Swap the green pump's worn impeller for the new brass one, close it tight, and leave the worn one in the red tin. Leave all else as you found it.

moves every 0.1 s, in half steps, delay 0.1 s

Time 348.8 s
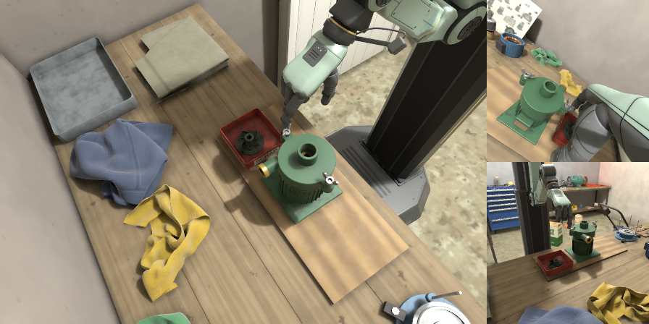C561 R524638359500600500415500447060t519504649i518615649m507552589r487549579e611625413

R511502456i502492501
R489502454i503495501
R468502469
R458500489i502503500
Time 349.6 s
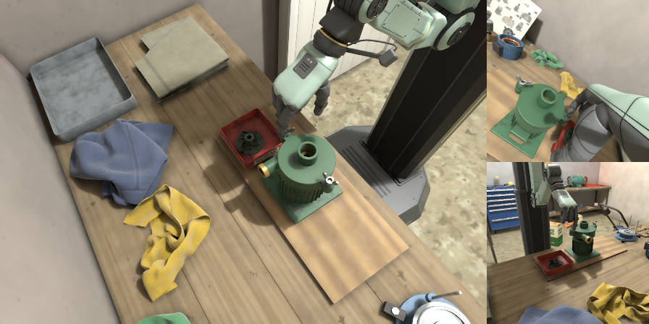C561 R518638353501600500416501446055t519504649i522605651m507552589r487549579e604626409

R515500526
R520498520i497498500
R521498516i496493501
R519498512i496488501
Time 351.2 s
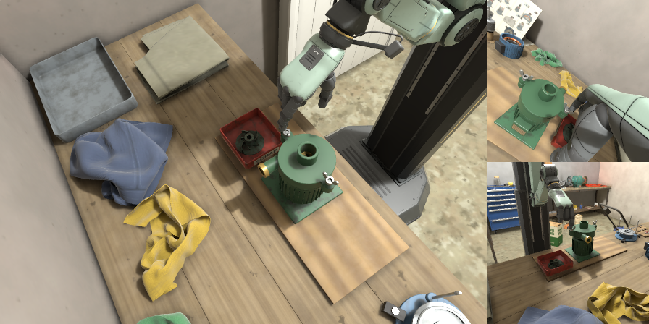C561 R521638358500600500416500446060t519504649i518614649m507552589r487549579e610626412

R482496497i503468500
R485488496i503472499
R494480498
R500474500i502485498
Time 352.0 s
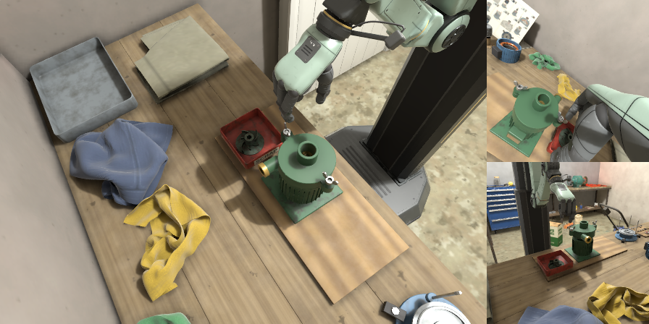C561 R519629354500600500416500446047t519504649i521589650m508552589r487549579e601626407

R546476422500494500500i499514500
R551498416500494500500i500506499
R551520416500492500500
R547532425498494499500
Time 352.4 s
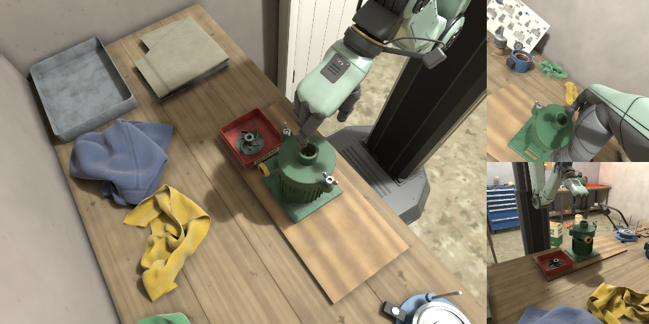C561 R529627337500600501418500443056t519504649i519607650m507552589r487549579e597626404

R538534436498494499500
R525528456
R516516472498498499500
R510506487
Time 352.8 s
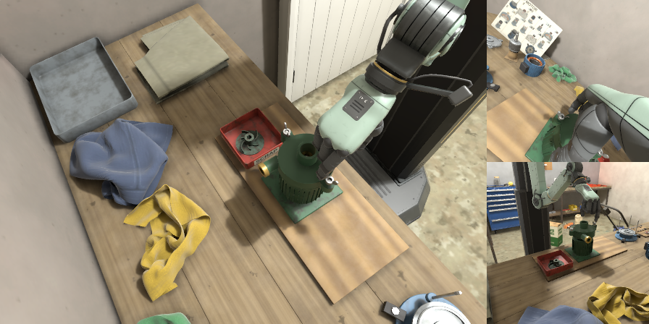C561 R537633324500600501420501440057t519504649i519608650m507552589r487549579e598626403

hold
hold
hold
R496508505
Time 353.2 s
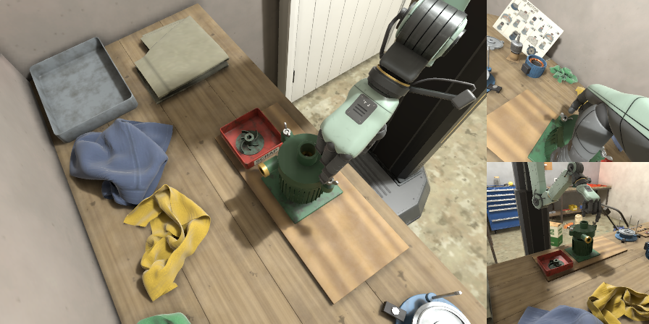C561 R537634323500600500420500440057t519504649i519608650m507552589r487549579e598626403

R494514511500498500500
R496514509
R498512506
R500508513
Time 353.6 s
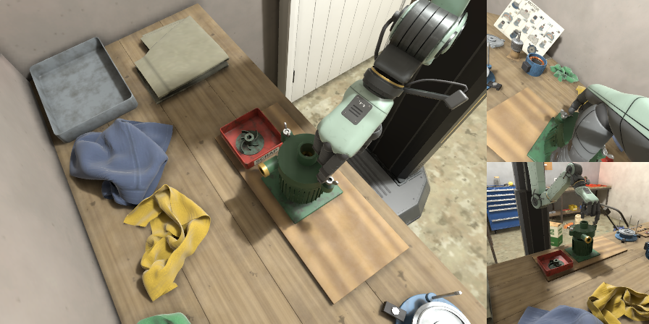C561 R537636325500600500421501439057t519504649i519608650m507552589r487549579e600626405

R505504524
R520500527
R535500524
R542500507i500495501
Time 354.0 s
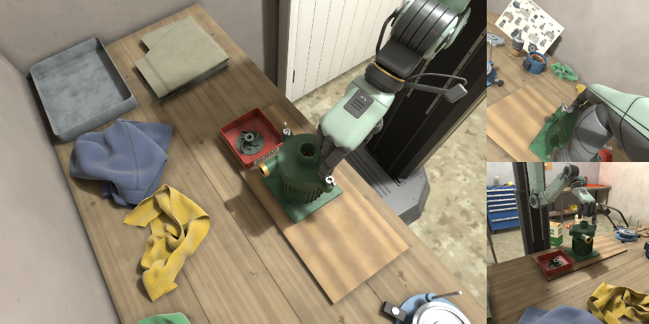C561 R539637329500600500421500439059t519504649i519612649m507552589r487549579e603626409

R542500484
R526500462i501494501
R506502452
R481502458498498499500
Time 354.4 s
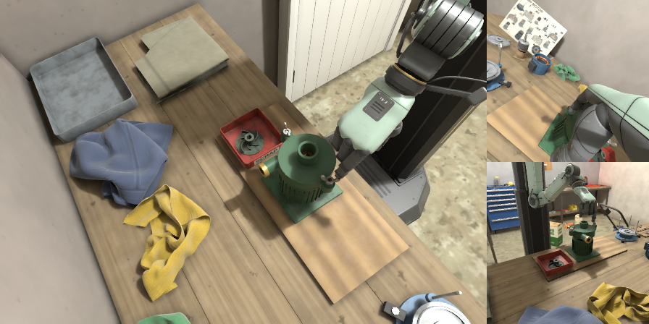C561 R546637325500600500421500439055t519504649i519605650m507552589r487549579e604626411

R463500472i501502500
R457500498i501504500
R458500519i501506499
R474500535i500507499
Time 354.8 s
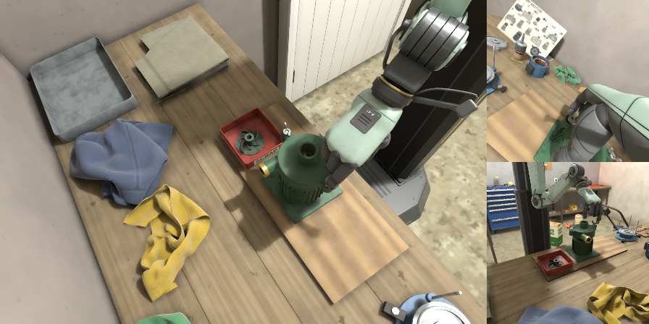C561 R539637322501600500421500438054t519504649i521603651m507552589r487549579e600626405

R494500545
R519500542i498502500
R537500530i498499500
R544500508i498496500
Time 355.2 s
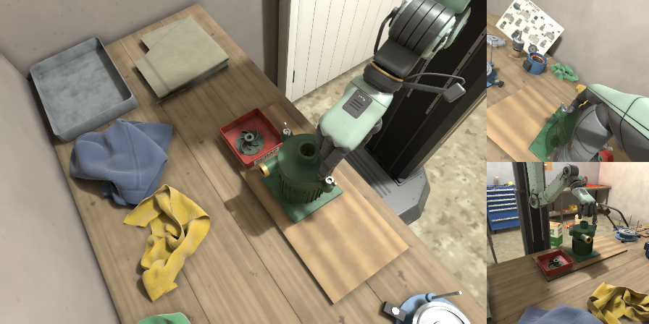C561 R539637329500600499421500438060t519504649i520614649m507552589r487549579e603626409

R542502484i499493501
R528502463i500493501
R509502454i502494501
R485500456
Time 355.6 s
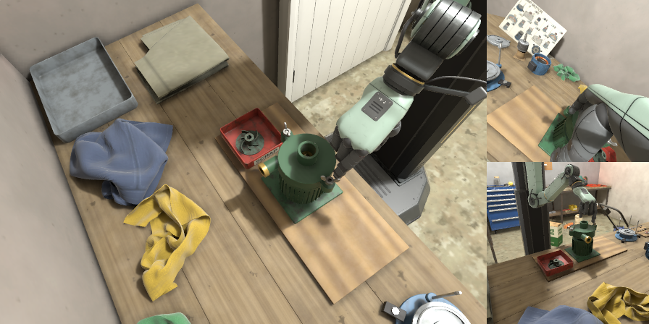C561 R546638326500600500421500439056t519504649i517606650m507552589r487549579e604626412

R466500469i502501500
R456500495i502503500
R458500516i501506500
R474500535i500507500
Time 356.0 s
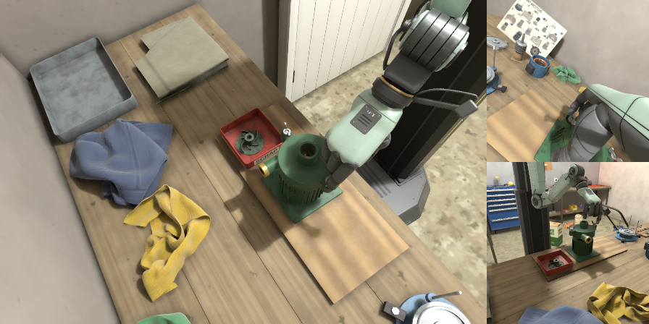C561 R539638321501600500421500438054t519504649i521602650m507552589r487549579e600626405

R494500545i498506499
R518502543i498503499
R534500531
R544500508i498496500
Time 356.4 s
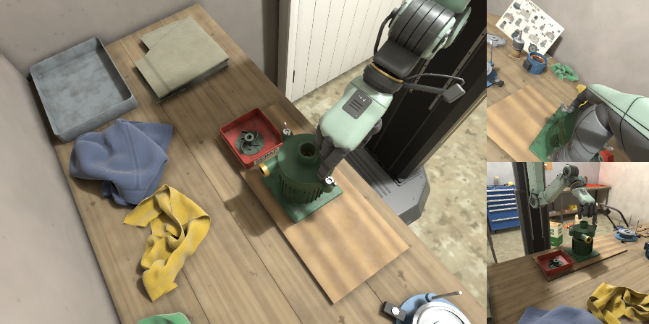C561 R539638329500600499421500438060t519504649i520614649m507552589r487549579e603626409

R544502485i499493501
R528500466i501492501
R509500454i502493501
R485502456i502497501
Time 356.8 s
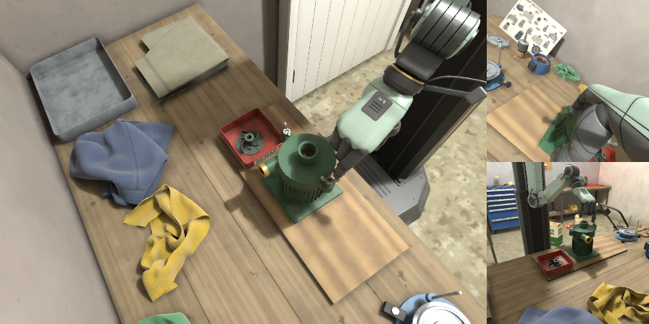C561 R546638326500600500421500439056t519504649i518606650m507552589r487549579e604626412

R467502468i502500501
R457500490i502503501
R459500514i501506500
R472500534i500507499
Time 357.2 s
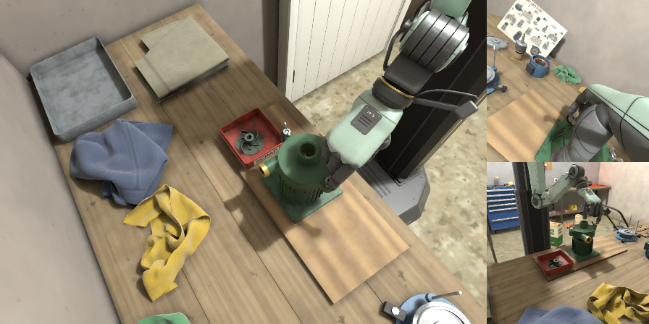C561 R539638321501600500421500439054t519504649i521602651m507552589r487549579e600626405

R491500546i499507499
R515500544i498504499
R533500532
R544502508i498496500
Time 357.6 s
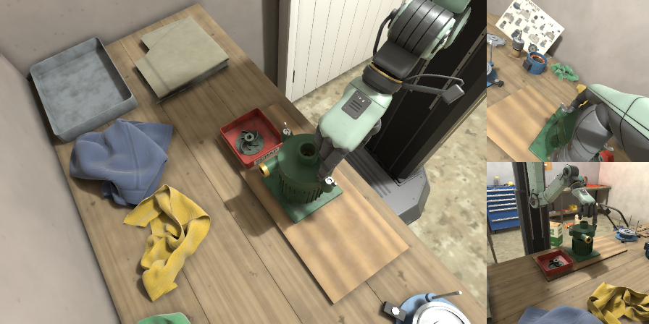C561 R539638329501600499421500438060t519504649i520614649m507552589r487549579e603626409

R545502486i499493501
R530500467i500492501
R512500454i503493501
R486502455i503496501
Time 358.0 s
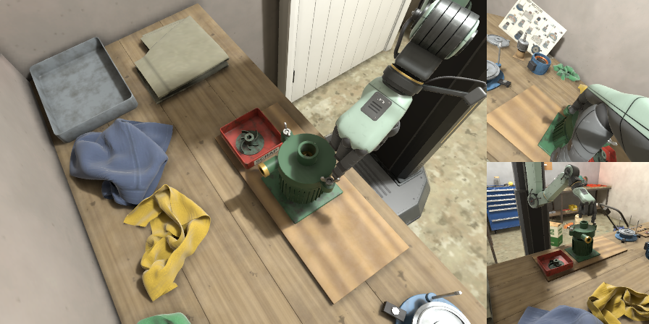C561 R545638326500600500420500439056t519504649i517607650m507552589r487549579e604626412

R467502468i503500500
R459500492i502503500
R459500514i500506500
R472500531i499507500
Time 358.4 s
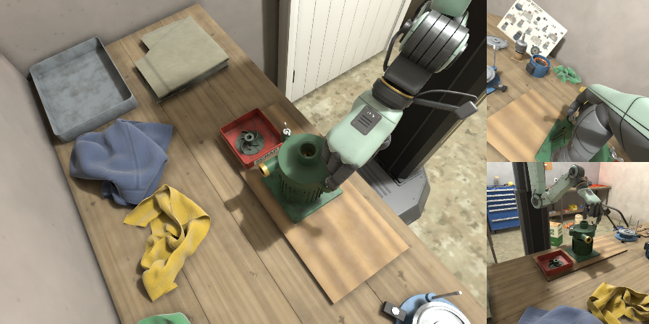C561 R539638321501600500421500439054t519504649i521602650m507552589r487549579e600626405

R490500537i498507499
R508500533
R521500526
R525498516i498497500
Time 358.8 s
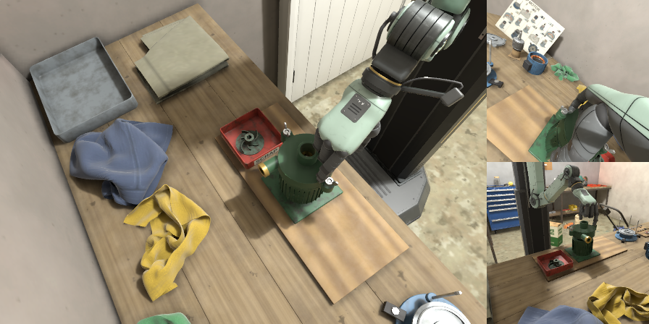C561 R538638328501600499421500438059t519504649i521613649m507552589r487549579e602626408

R525498506i498493501
R524498501i499490501
R522498497i501487502
Ri502484502
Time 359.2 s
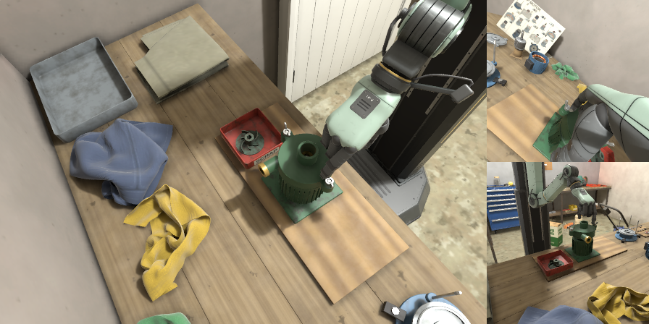C561 R541638329500600500421500439062t519504649i516619648m507552589r487549579e604626412

Ri504481503
Ri505479503
Ri505477503
R513500500i506476503
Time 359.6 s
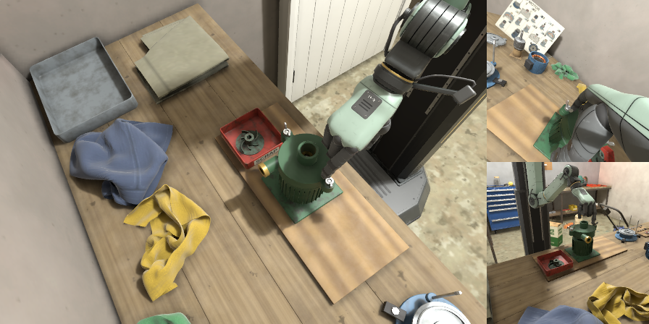C561 R542638329500600500420500440062t519504649i516617648m507552589r487549579e604626412

Ri506475502
R516500499t500494500i506481504
R517500498t500492500i506484504
Ri507484504
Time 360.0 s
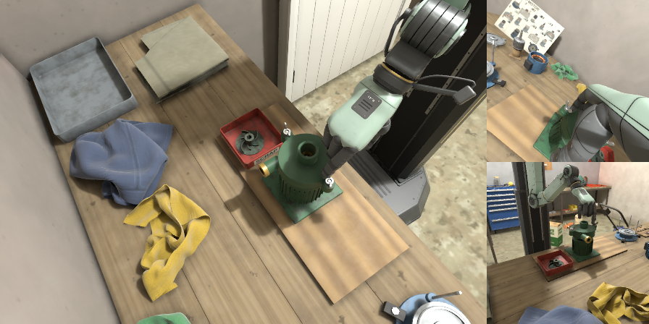C561 R542638329500600499420500440064t519501649i517616649m507552589r487549579e604626412

R517502498
R504502498i507481504
R483502500
R474498501i506482503
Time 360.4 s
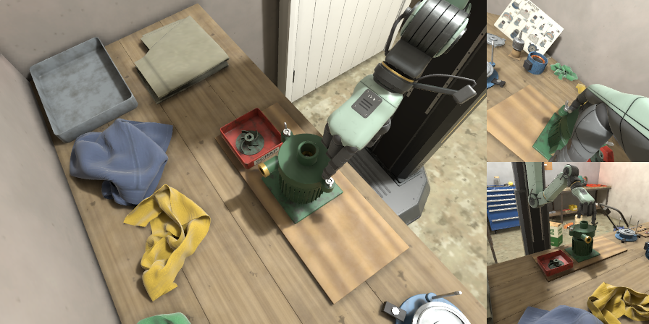C561 R541638329500600499420499440069t519496649i519617650m507552589r487549579e604626411

R483488500
R491480498i502494501
R498474499i501500500
R506476495496500505500i498504499
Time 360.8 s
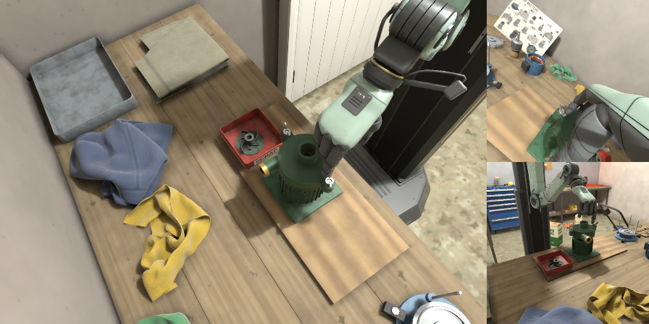C561 R537635328500600499421500439062t519496649i525601653m507552589r487549579e602626408

R512480487492500511500i495512498
R518482479487500518500i495513498
R523482472483500522500i497510498
R527480470480500527500
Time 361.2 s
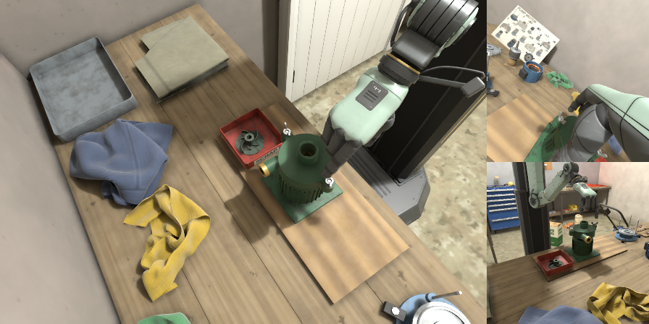C561 R540630325490599492421488440068t519496649i520614651m507552589r487549579e603626410

R527478470478500529500
R528478469478500526500
R528480469478500526500
R528484469480500527500
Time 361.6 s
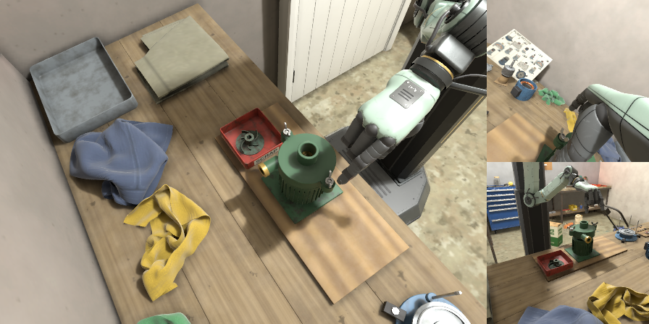C561 R545625317470593477426462444069t519496649i520617650m507552589r487549579e607625421

R528484466478498529500
R528486466477498528500
R528486466478500526500
R527486468479500524500
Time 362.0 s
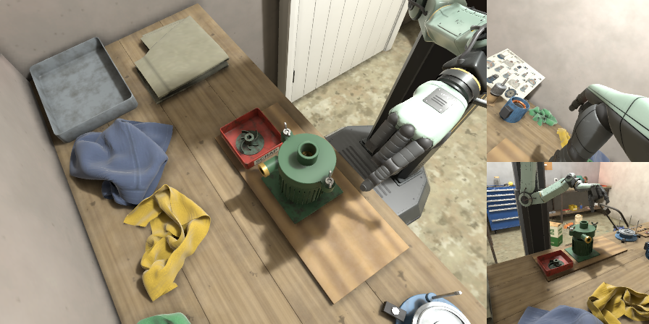C561 R550621310452579463437439452069t519496649i520617650m507552589r487549579e605624428

R522488471483498522500
R517492478487498518500
R511494486490500510500
R506496492495500506500
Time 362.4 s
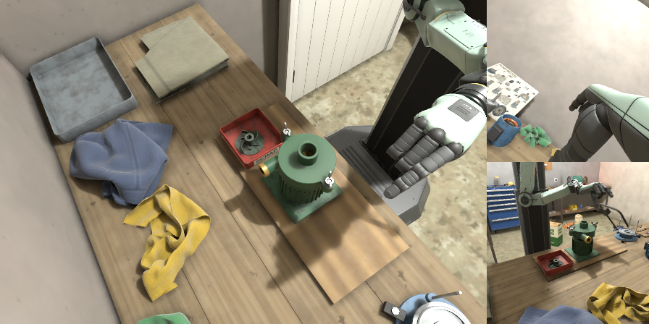C561 R554617303441566454448425459069t519496649i520617650m507552589r487549579e602624429

hold
hold
hold
hold
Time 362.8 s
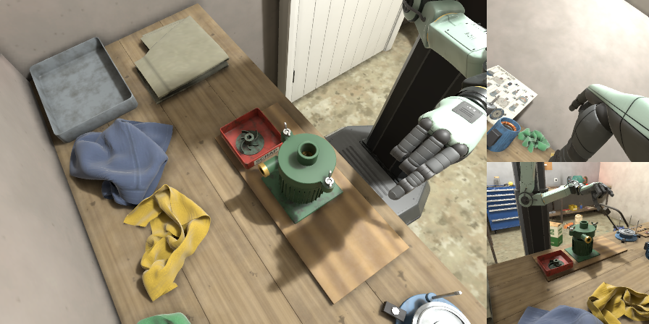C561 R555617303440564453449423460069t519496649i520617650m507552589r487549579e602624429

hold
hold
hold
hold
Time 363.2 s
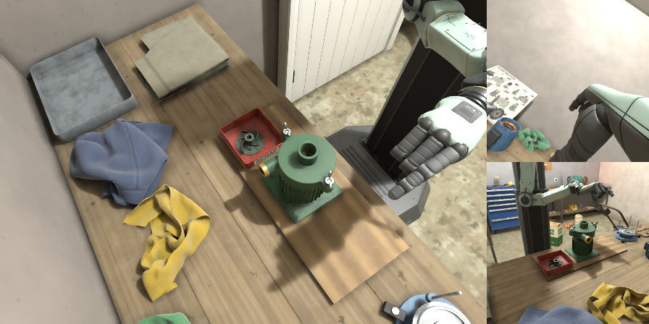C561 R555617303440564453449424460069t519496649i520617650m507552589r487549579e602624429

hold
hold
hold
hold
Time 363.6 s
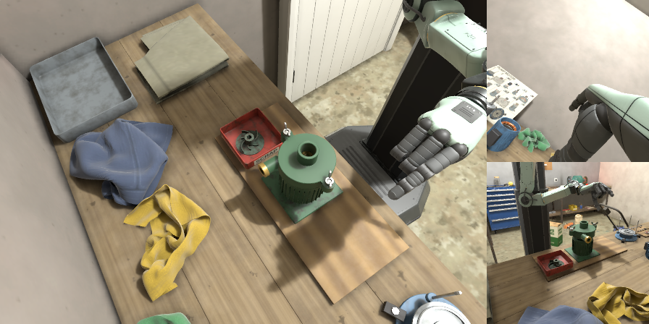C561 R555617303440564453449424460069t519496649i520617650m507552589r487549579e602624429

done
